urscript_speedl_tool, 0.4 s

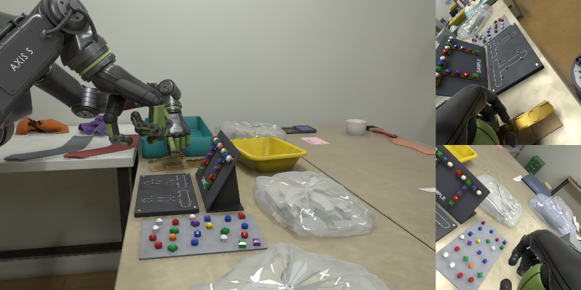R -129 145 588, 0 100 -1, 95 0 32, 11, tips 17 29 106, 18 65 107, 6 43 74, -10 40 66, -21 39 59. L -144 306 1101, 0 100 0, -29 0 96, 6, tips 17 -31 107, 18 -61 108, 6 -43 68, -10 -40 60, -21 -40 55. Base. Camera 1098, 0 23 97, 100 0 0

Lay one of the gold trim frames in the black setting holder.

speedl(in_tool([0.000, 0.000, 0.000, 0.00, 0.00, 0.00]), a=5) # right
rq_move(226) # right
set_thumb([0.000, 0.000, 0.000]) # right
set_index([0.000, 0.000, 0.000]) # right
set_middle([0.000, 0.000, 0.000]) # right
set_ring([0.000, 0.000, 0.000]) # right
set_little([0.000, 0.000, 0.000]) # right
speedl(in_tool([0.022, -0.132, -0.057, 0.00, 0.00, 0.08]), a=5) # left
rq_move(255) # left
set_thumb([0.000, 0.000, 0.000]) # left
set_index([-0.002, -0.001, -0.002]) # left
set_middle([0.000, -0.003, -0.005]) # left
set_ring([0.000, 0.000, 0.000]) # left
set_little([-0.001, -0.001, -0.003]) # left
set_base([0.000, 0.000, 0.000])
